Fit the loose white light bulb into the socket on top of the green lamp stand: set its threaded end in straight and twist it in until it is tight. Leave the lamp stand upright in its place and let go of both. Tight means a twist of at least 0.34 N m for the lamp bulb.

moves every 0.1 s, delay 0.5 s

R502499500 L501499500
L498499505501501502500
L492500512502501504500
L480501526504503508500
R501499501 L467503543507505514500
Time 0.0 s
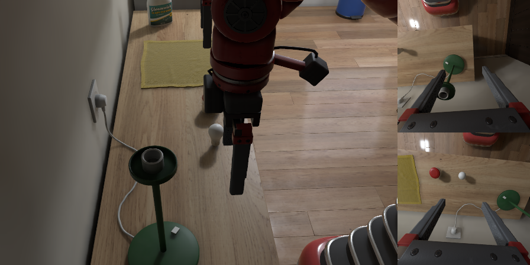C542 R502601445500600500505500400080e547536464 L510593340500600500506500400080e558531333

L457504557509507518500
L454505565510507520500
Re498499500 L456505569510507520500e491534530
L459507570510507520500
Re498500499 L465513572510508520500e496546537
L471519572509509519500e499553542
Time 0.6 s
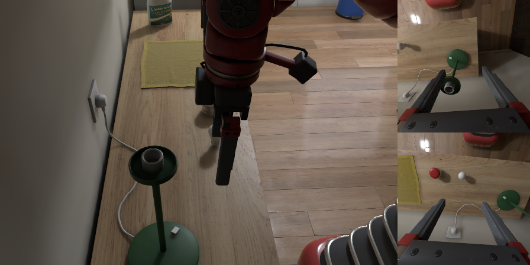C542 R502601445500600500505500400080e547536464 L504594346493600504503504400080e557533336

L481524566507508516500e503554544
L489526554506506513500e507556545
L497527543504505510500e510552545
L501528537504504508500e513552549
L506532536503504508500e518550553
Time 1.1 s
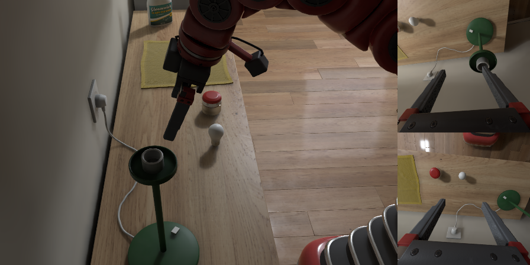C542 R502601445500600500505500400080e547536464 L484598377466592520488517402080e554549351

L510535535502504508500e522549557
L516541537502505508500e528552560
L523548539501505508500e532559563
L530553540501505509500
L535555540500504510500
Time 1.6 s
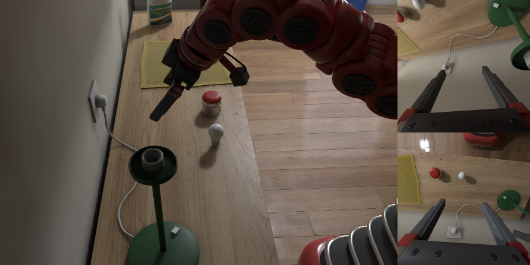C542 R502601445500600500505500400080e547536464 L480609398454583531475522406080e558570370

Re498499498 L539553538499504511500e554556541
L541552536499504511500
L543550535499505512500
L544549534499505512500
L547550534499505512500
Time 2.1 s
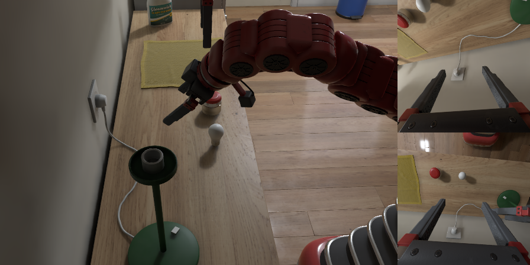C542 R502601445500600500505500400080e547536464 L487628414448577537466521408080e573593394

L549549532499505512500
L547545530500505514500
L542540527500505516500
L532531522500505516500
L520521514499504514500
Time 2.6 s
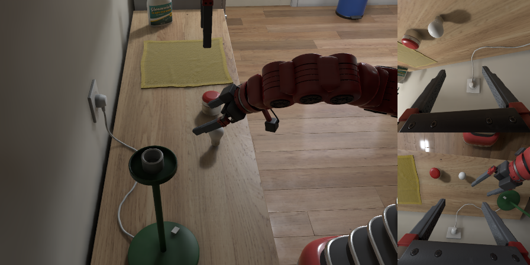C542 R502601445500600500505500400080e547536464 L502647427439569540458515411080e593609405

L509509507499503510500
L503503502500501506500
hold
L501499500
hold
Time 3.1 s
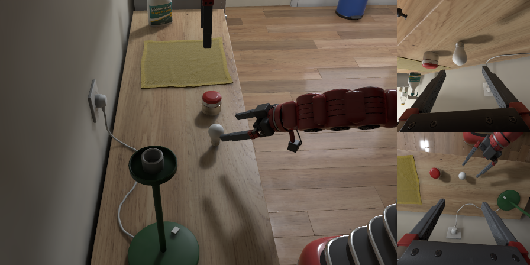C542 R502601445500600500505500400080e547536464 L521667441429555545448504414080e620626407

hold
hold
hold
L502498499
hold
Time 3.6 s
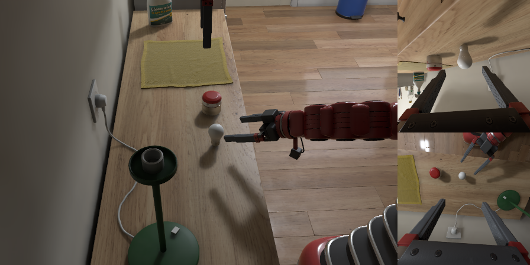C542 R502601445500600500505500400080e547536464 L522669442426550546447500415080e622629406

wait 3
L497501501500500500486
L491505504
L481512509
L473519514500500499500
L468521517
L469521517
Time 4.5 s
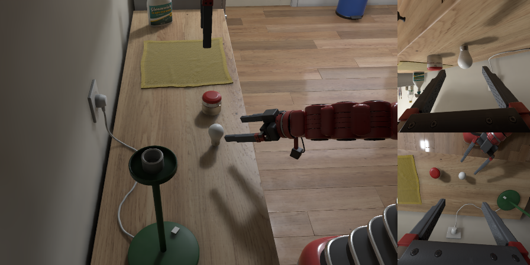C542 R502601445500600500505500400080e547536464 L522669442426550546447500415080e622629406

L474517515
L480513512
L485508508
L490505504
L496503502
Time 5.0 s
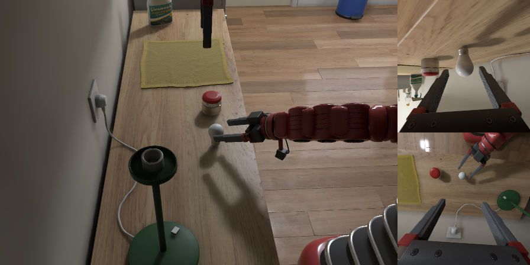C542 R502601445500600500505500400080e547536464 L511676448427550546447500415066e609631405

hold
hold
hold
L501499500500500500460
L501499500500500500460
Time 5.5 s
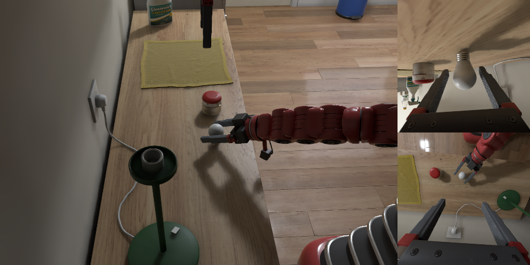C542 R502601445500600500505500400080e547536464 L505681452427550546447500415066e600630403

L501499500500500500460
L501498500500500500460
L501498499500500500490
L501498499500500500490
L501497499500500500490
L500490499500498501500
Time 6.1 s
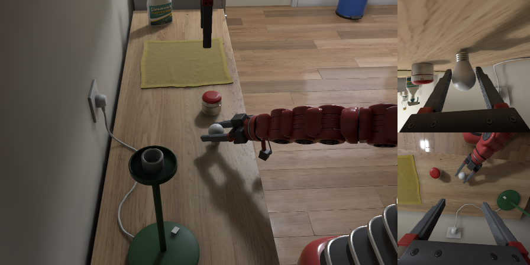C542 R502601445500600500505500400080e547536464 L505681452427551546447500415044e599630403

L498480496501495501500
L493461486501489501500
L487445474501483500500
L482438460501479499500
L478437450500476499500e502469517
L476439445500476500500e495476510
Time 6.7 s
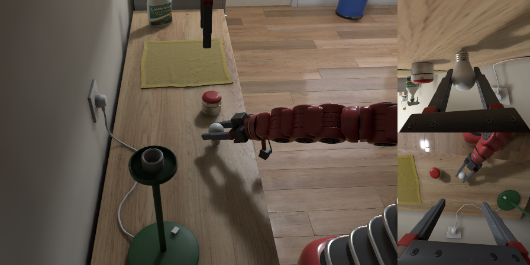C542 R502601445500600500505500400080e547536464 L505679452426551545448500415043e600630404

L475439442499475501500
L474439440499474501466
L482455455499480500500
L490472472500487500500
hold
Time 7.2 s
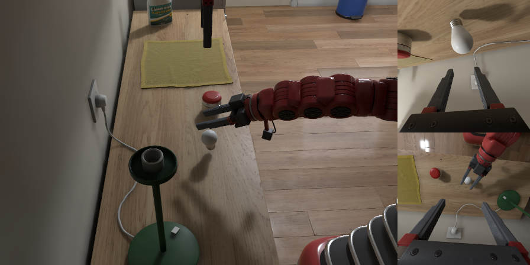C542 R502601445500600500505500400080e547536464 L498656437418551524473501404034e604617412

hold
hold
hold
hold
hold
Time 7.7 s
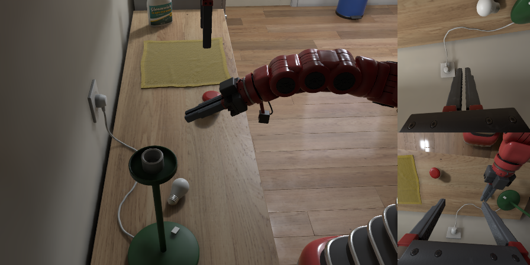C542 R502601445500600500505500400080e547536464 L490640421414551503497501400000e599611414

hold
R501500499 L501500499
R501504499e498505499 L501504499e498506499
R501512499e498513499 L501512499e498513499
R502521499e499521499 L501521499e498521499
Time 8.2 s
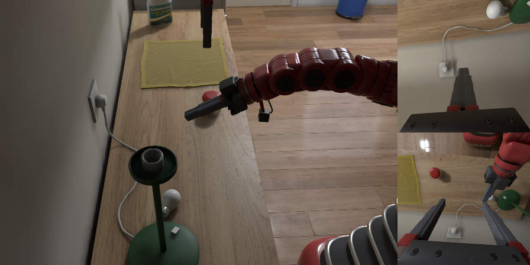C542 R502601445500600500505500400080e547536464 L490640421414551503497501400000e599611414

R502528499e499527499 L501528499e498528498
R501530499e499528499 L501530499e498530498
R501529499e499529499 L501529500e498530498
R501527499e499528499 L501527500e498529499
R502527499e499528499 L501526500e498529499
R502527499e499528499 L501527500e498529499
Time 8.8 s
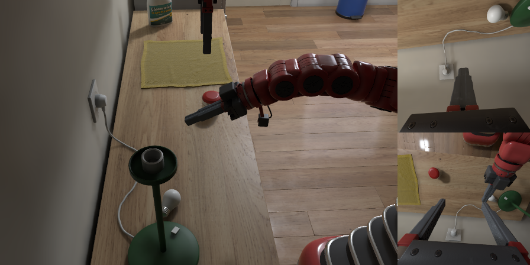C542 R502607445500600500505500400080e547542464 L490646421414551502498501400000e599616414

R502527499e498528499 L501527499e498528499
R501525499e498527499 L501525499e498527499
R501524499e498526499 L501524499e498526499
R501522499e498524499 L501522500e498525500
R501517500e498521499 L501517499e498522501
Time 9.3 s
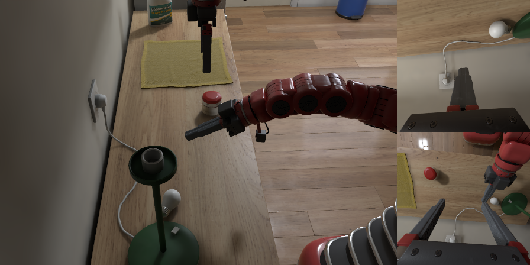C542 R502619445500600500505500400080e547554464 L490658421414551503497501400000e599628414

L501509499
hold
hold
R502500499
hold
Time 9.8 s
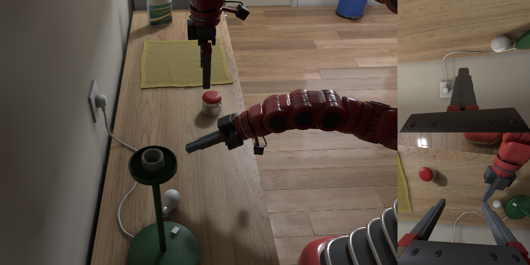C542 R502630445500600500505500400080e547565464 L490669421414551503497501400000e599639414

hold
hold
L500500498497503498540
L498501497492507496540
L495503494484514493540
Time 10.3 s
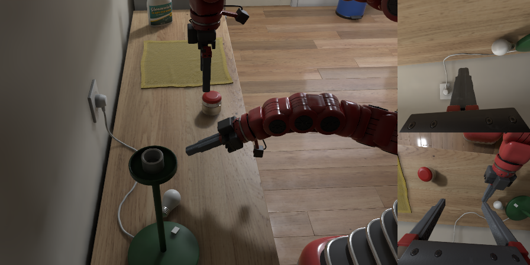C542 R502631445500600500505500400080e547566464 L491669421414551503497501400000e599640414

L492505491477521489540
L491504488472526487540
L491503486471529486537
L493502484470530486500
L495503483471530485500
